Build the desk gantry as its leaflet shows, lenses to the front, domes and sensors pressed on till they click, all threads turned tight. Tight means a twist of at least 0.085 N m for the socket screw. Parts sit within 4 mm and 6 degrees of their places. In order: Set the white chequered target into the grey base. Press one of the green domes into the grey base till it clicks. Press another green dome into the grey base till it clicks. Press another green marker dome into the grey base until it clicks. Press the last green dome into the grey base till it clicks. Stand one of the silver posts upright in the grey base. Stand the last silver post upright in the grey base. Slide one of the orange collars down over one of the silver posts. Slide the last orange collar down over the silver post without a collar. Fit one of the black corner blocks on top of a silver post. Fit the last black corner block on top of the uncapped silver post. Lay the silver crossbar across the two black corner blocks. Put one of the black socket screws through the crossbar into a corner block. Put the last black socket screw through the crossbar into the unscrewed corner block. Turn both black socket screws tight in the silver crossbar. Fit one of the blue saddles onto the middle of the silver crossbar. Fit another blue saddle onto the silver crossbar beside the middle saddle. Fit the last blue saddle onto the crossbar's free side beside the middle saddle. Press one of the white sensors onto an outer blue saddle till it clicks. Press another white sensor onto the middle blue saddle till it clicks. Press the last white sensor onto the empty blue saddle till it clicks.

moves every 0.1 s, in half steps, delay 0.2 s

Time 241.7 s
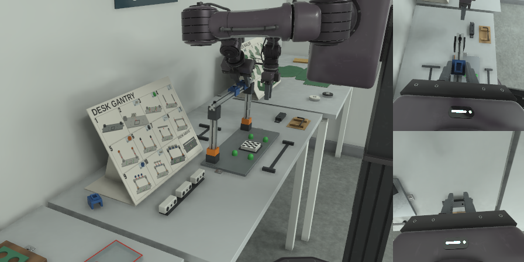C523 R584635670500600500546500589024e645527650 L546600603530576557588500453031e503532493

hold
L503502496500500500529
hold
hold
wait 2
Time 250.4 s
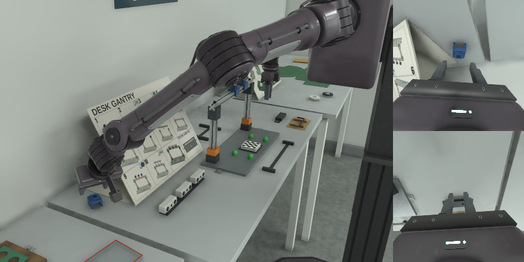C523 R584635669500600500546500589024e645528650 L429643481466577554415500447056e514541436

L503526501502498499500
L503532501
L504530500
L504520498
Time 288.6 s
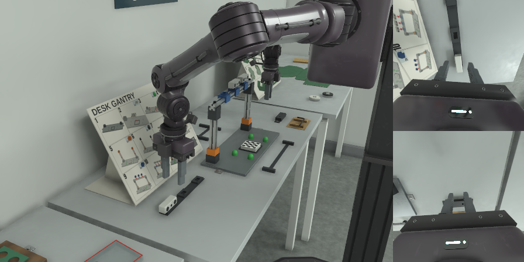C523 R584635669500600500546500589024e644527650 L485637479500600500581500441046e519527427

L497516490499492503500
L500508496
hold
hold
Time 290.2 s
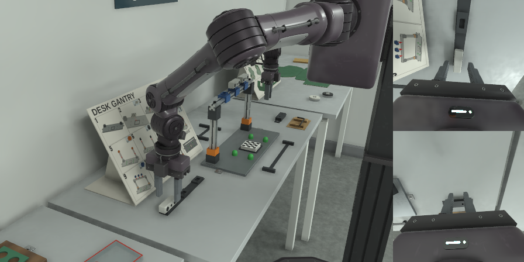C523 R584635669500600500546500589024e644527650 L482647475500600500589500455046e518531429

L502520499
L502510499
hold
hold
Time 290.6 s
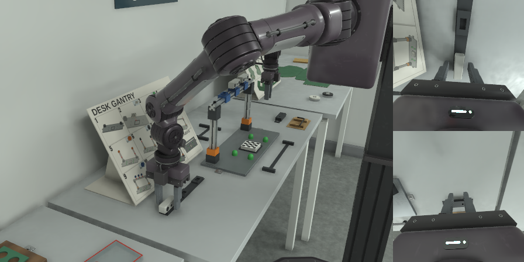C523 R584635669500600500546500589024e644527650 L482652475500600500589500454046e517533431

L502498499500500500460
L502500499500500500460
L502500499500500500460
hold
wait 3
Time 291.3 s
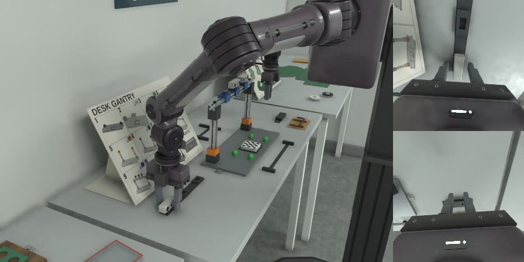C523 R584635669500600500546500589024e644527650 L482653475500600500589500454046e516533431

L501498497501500502469
hold
hold
L500498500
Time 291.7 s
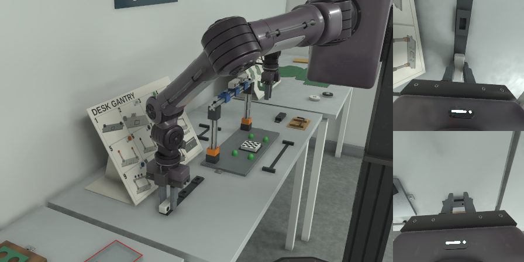C523 R584635669500600500546500589024e644527650 L482653475500600500589500454021e517533431

L501488502
L501476502
L505460506
L511444517
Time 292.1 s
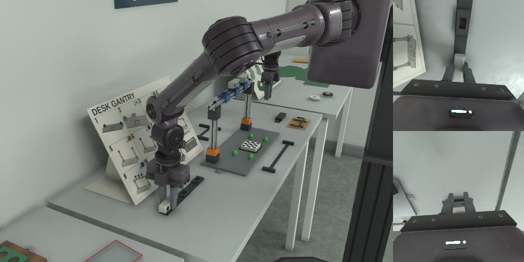C523 R584635669500600500546500589024e644527650 L482651475500600500589501454021e517533430

L518432531
L525428545
L532428562
L538432575
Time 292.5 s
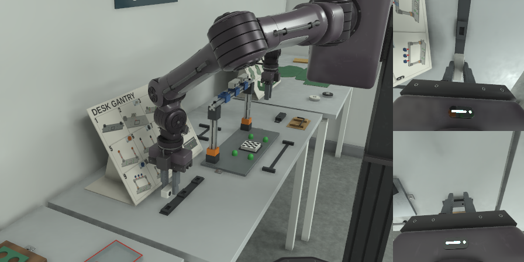C523 R584635669500600500546500589024e644527650 L484641479499600500589501454021e519530427

L540436578499502498500e469482536
L541438580e469480545
L541438580e466476551
L541436580e465466558
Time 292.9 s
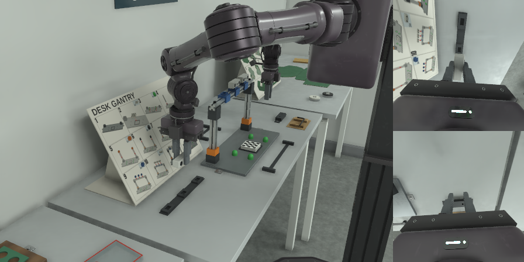C523 R584635669500600500546500589024e644527650 L492625495500600500589500454021e516527431

L543436579e467450567
L543438579e471434575
L540436578e478434581
L540436578e487432581
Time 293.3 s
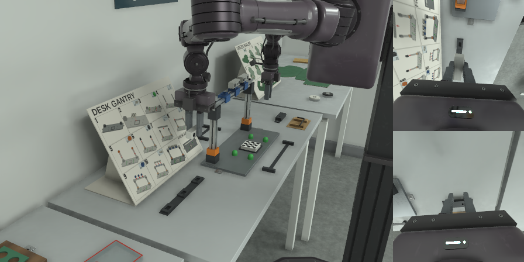C523 R584635669500600500546500589024e644527650 L502610515500600500589500454021e507515448

L543438579e495438581
L544440581502500499500e503438584
L543448584e506448587
L543456584e506468587
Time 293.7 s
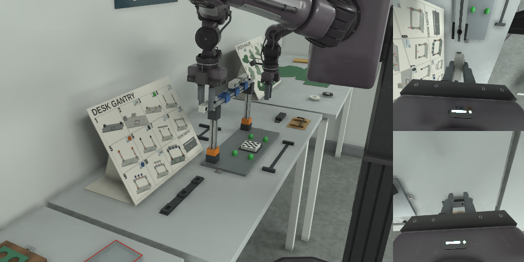C523 R584635670500600500546500589024e644527650 L509598531500600500589500454021e506504462

L543470584e507484588
L541484580e509494588
L536498567e510502576
L527508549e510504558
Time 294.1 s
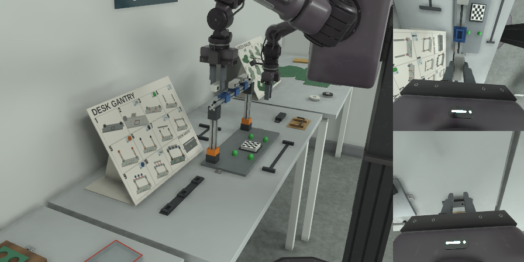C523 R584635670500600500546500589024e644527650 L520588553500600500589500454021e508495485

L516512528e505508536
L507510510
L503504501
hold
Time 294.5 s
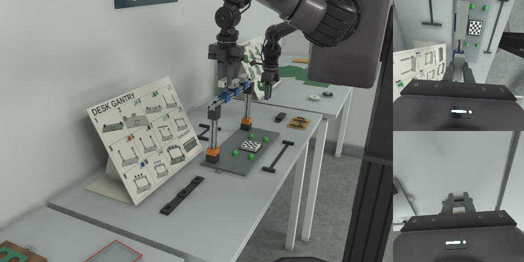C523 R584635670500600500546500589024e644527650 L525589563500600500589500454021e509496493

hold
L501500497
hold
hold
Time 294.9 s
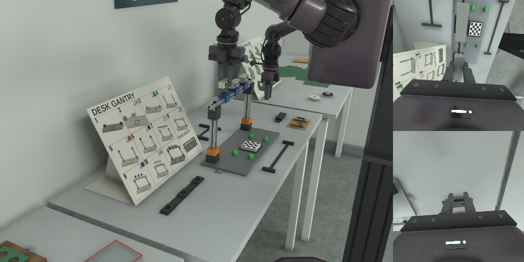C523 R584635670500600500546500589024e644527650 L525590563500600500589500454021e509496494

L500498496
L499498494
hold
hold
hold
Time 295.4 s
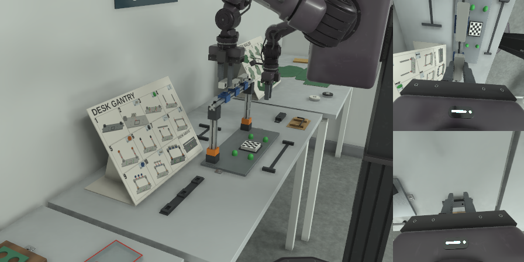C523 R584635670500600500546500589024e644527650 L525590563500600500589500454021e509497494

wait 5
L502506499
L502512499
L500516500
L499516498502500499500
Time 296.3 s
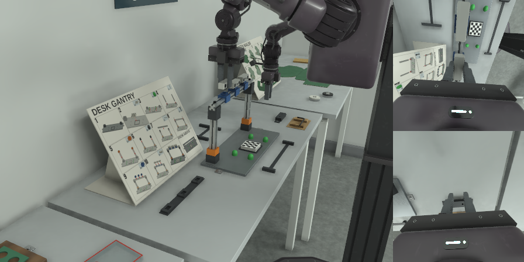C523 R584635670500600500546500589024e644527650 L525592563500600500589500454021e509497494

L501514497
L501510497
L501506497
hold
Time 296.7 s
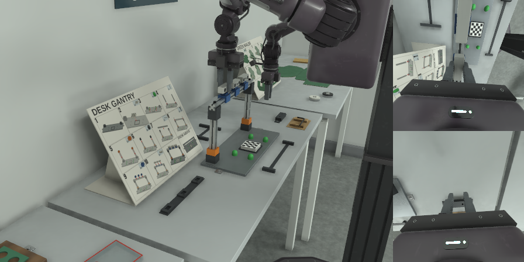C523 R584635670500600500546500589024e644527650 L525595563501600501589500454021e508499495

L503500496
hold
L501500497
hold
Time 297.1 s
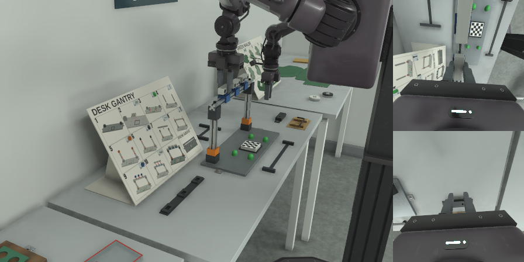C523 R584635670500600500546500589024e644527650 L525596563501600501589500454021e508500495

hold
L501506497
L501514497
L502520495
L502526495
L500526496
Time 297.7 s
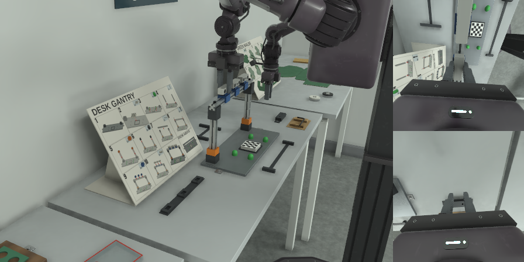C523 R584635670500600500546500589024e644527650 L525596563500600501589500454021e508500495

hold
L500520496
L502512495
L502506495
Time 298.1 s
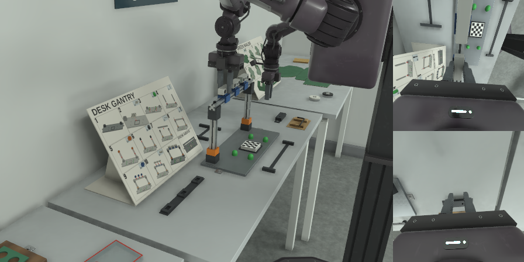C523 R584635669500600500546500589024e644527650 L525596564500600501589500454021e508500495

L502500495
L502498495
hold
hold
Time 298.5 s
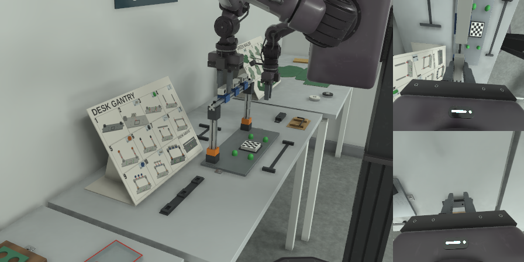C523 R584636670500600500546500589024e644527650 L525596563501600501589500454021e508500495

hold
L501498497500500500525
hold
hold
hold
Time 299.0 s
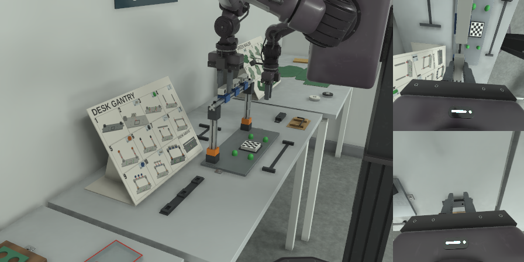C523 R584635670500600500546500589024e645527650 L525596563501600501589500454021e508500495

hold
hold
hold
hold
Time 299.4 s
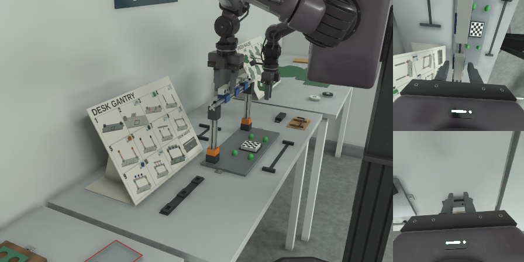C523 R584635670500600500546500589024e644527650 L525596563501600501589500454046e508500495

hold
L503492496
L502482495
L503468492
L506456486e509472486
L511450474e517450476
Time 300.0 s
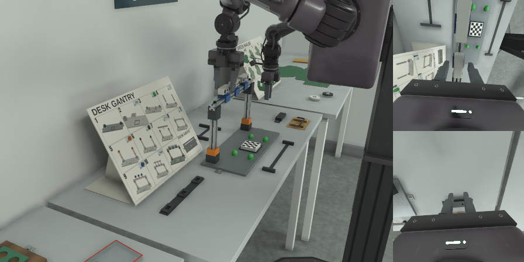C523 R584635670500600500546500589024e644527650 L525593563501600501589500454046e508499494

L517448462e517452467
L521456453e509470460
L521468453
L517478462500500500500
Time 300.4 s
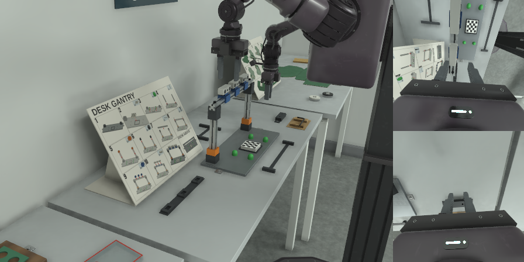C523 R584635670500600500546500589024e644527650 L528582557500600501589500454046e511490488

L511488474
hold
L502498495
hold
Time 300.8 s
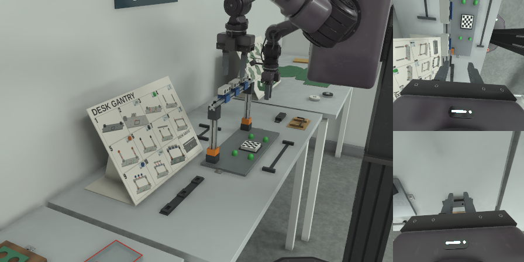C523 R584635670500600500546500589024e644527650 L531578550500600501589500454046e511488480

hold
hold
hold
hold
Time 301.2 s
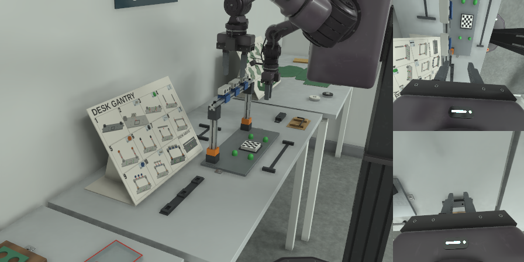C523 R584635670500600500546500589024e644527650 L531578550500600501589500454046e511488480

hold
hold
hold
hold
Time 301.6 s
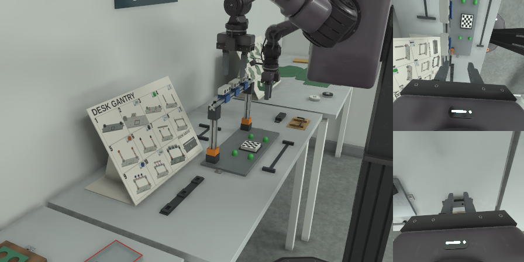C523 R584635670500600500546500589024e644527650 L531578550500600501589500454046e511488480

hold
hold
hold
hold
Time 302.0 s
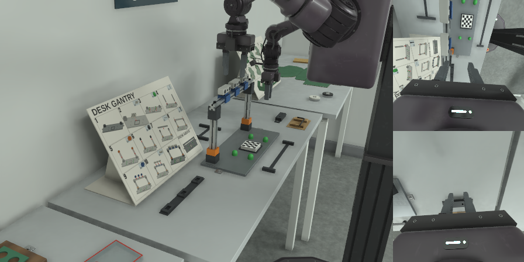C523 R584635670500600500546500589024e644527650 L531578550500600501589500454046e511488480

done
